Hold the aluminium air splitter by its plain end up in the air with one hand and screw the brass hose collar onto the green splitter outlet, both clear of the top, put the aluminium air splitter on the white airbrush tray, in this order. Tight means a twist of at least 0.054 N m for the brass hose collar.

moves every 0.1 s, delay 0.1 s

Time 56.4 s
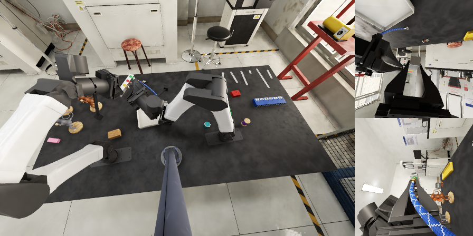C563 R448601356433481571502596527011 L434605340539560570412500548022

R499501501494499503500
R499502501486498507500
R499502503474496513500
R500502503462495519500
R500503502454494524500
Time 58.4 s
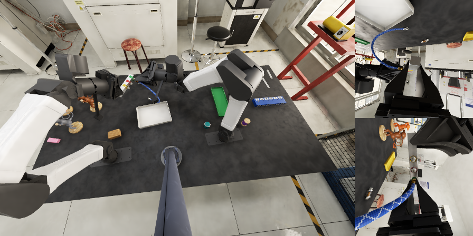C563 R448602356402497521497403474011 L434605340538561570412500548022

R502495499485497509500
hold
R501495500
hold
R501495500498499503500
R501495500493499505500
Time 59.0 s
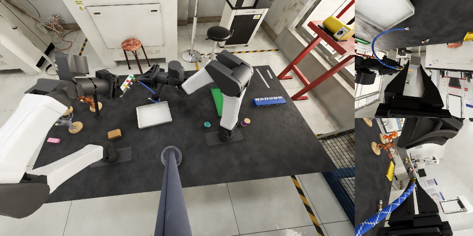C563 R448602356402492519507401490011 L434605340539561569413501548022

R501495500487498508500
R502495500483498511500
R502495500483497511500
R502495501488498508500
hold
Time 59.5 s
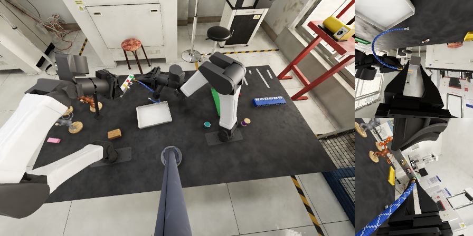C563 R448602356403484518518402512011 L434605340539561569413501549022

hold
R501496501497500502524
R501496500
hold
hold
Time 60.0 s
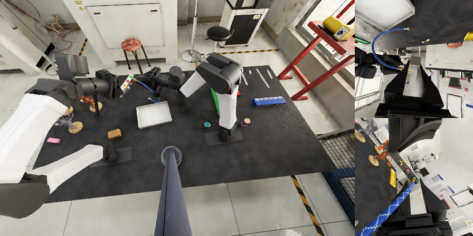C563 R448602356403483518519403514035 L434605340539561569413501549022

hold
hold
R505499501502501501500
R511500502504501499503
R520502507506502496500
R529501514509503495503 L504490505
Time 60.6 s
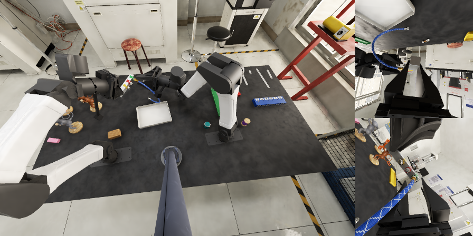C563 R452603357403485519517402510038 L434605340539561569413501549022

R540500524512504492500 L508488507504502499500
R548500530513505490500 L514485509504502499500
R556499533514506489500 L522480514504503499500
R561498531513506489504 L530477517503503500500
R566498526512506489500 L541476520503504500500
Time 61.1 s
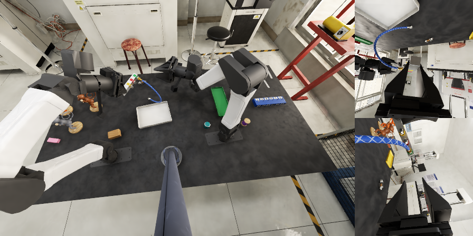C563 R476602372404496526501401487043 L441603343540563567414501551022

R567498520511506490503 L549477521502505500500
R568497511511505490500 L555480519502505500500
R570495504511505491503 L559482517502505501500
R570492496511505492500 L560487511501505500500
R568491491511505494500 L558492506501505500500
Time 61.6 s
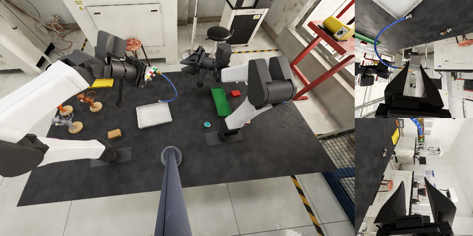C563 R514600377407506537481407468049 L469599349542568561419499558022

R562490484511504495500 L548500498501505499500
R554491480510504496500 L535507492500505500500
R540492481508503498500 L518515488500505500500
R526494485506502499500 L503523487501505500500
R513497491 L490531484500505500500
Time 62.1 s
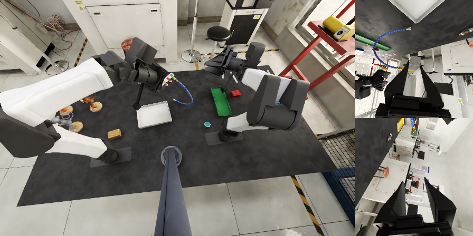C563 R535596370410505543474414456049 L477610342544572553424498565022

L481533484500504500500
R501500498 L478530483500505499500
L477529484501505499500
R500500499 L478529484501505499500
L480530485500505500500
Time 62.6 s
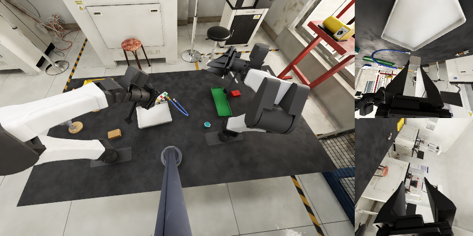C563 R535596369410505543474414456049 L466628332544577546429499571022

L484529487500504499500
L488527491501503499500
L494522496
L498518501
L502514505
